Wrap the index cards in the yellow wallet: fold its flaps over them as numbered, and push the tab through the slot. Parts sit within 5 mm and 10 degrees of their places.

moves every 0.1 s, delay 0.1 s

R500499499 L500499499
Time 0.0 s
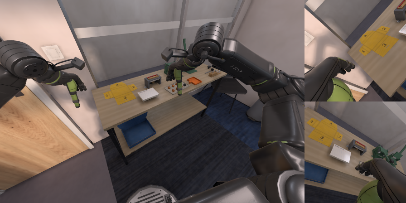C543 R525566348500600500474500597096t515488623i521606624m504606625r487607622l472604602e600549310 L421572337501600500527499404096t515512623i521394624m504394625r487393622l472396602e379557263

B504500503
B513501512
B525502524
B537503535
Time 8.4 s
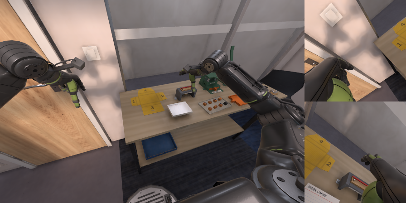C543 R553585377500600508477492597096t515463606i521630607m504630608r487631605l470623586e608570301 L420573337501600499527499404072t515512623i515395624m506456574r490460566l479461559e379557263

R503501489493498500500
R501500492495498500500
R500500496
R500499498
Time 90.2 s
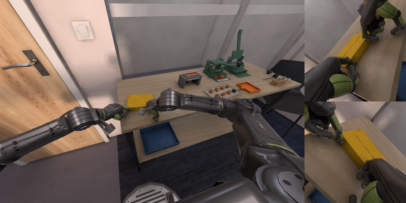C543 R501611344500600500455500589022t517521606i517573607m506543574r490540566l479539560e588575315 L460611340512597522455525414000t533422594i529392622m506460564r490462558l478463555e382573263

R507498534 L507498534
R507498535 L507499535
R506499535e500494502 L507499535
R506499534 L507499534
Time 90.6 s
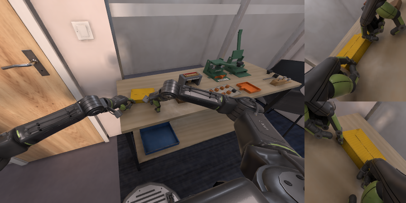C543 R504611359500600500455500589022t517521606i517573607m506543574r490540566l479539560e588573315 L463611355512597522455525414000t533422594i529390622m506460564r490462558l478463555e389572273

R506499533 L506499533
R506499532 L506499531
R505499529 L506499528
R504498525 L505498525
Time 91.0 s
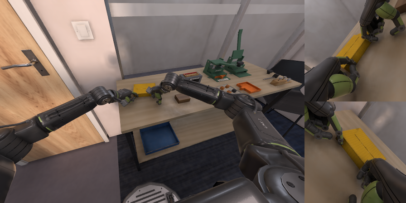C543 R507611373500600500455500589022t517521606i517573607m506543574r490540566l479539560e586572317 L466611369512597522455525414000t533422594i529390622m506460564r490462558l478463555e398571281

R503498520 L503498521501500500500
R503498516 L503498516
R502498511 L502499510e509496507
R501499506 L501499506
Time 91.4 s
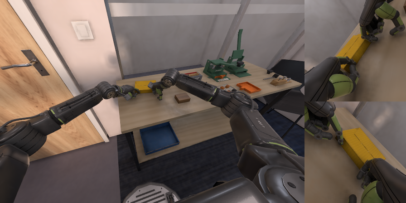C543 R509611381500600500455500589022t517521606i517573607m506543574r490540566l479539560e583572318 L467611377512597523455526414000t533422594i529390621m506460564r490462558l478463555e404570285

R500499502 L500499503
hold
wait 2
R500499499
hold
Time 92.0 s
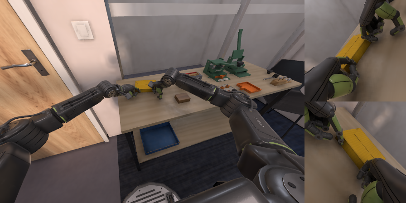C543 R509611382500600500455500589022t517521606i517573607m506543574r490540566l479539560e583572318 L468611378512597523455526414000t533422594i529390621m506460564r490462558l478463555e405570286

L499498498
L498498498
hold
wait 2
R502493491 L499493491
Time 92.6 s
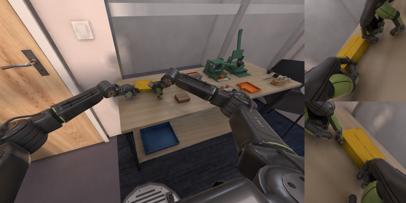C543 R509611382500600500455500589022t517521606i517573607m506543574r490540566l479539560e583572318 L467611378512597523455526414000t533422594i529390621m506460564r490462558l478463555e405569286

R505485483 L497485482
R509474480499500500500 L493475476499500500500
R514467479498500499500 L489468474498500501500
R517464479498500498500e515482495 L487466473497500502500
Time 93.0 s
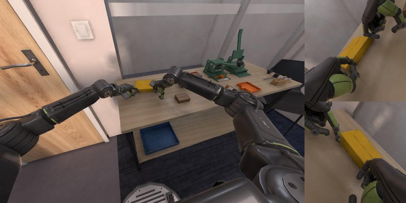C543 R512603375500600499455501589022t517521606i517573607m506543574r490540566l479539560e589568316 L465603370511597522455525414000t533422594i529390621m506460564r490462558l478463555e397565281

R517464480497500498500e514481495 L487466474
R514469483 L489472478498501501500
R510477488498500499500 L492480484
R505487494 L495488491498500500500
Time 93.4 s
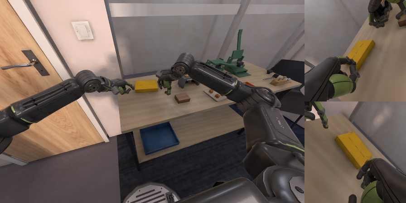C543 R520588367502600496456505590022t517521606i517573607m506543574r490540566l479539560e594562314 L460589360510598519454522414000t533422594i529390621m506460564r490462558l478463555e390559277

L498496497
R500499499 L500499499500500500500
hold
hold
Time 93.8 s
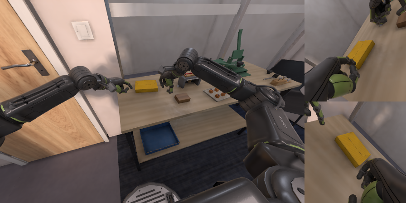C543 R520587367502600495456505589022t517521606i517573607m506543574r490540566l479539560e594561314 L459588359509598518455521413000t533422594i529390621m506460564r490462558l478463555e390558276

hold
hold
hold
hold
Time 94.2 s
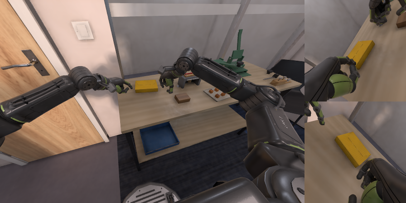C543 R520587367502600495456505589022t517521606i517573607m506543574r490540566l479539560e594561314 L459588359509598518455521413000t533422594i529390621m506460564r490462558l478463555e390558276

hold
hold
hold
hold
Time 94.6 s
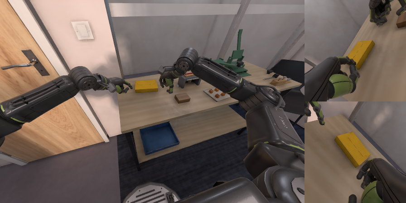C543 R520587367502600495456505589022t517521606i517573607m506543574r490540566l479539560e594561314 L459588359509598518455521413000t533422594i529390621m506460564r490462558l478463555e390558276

done
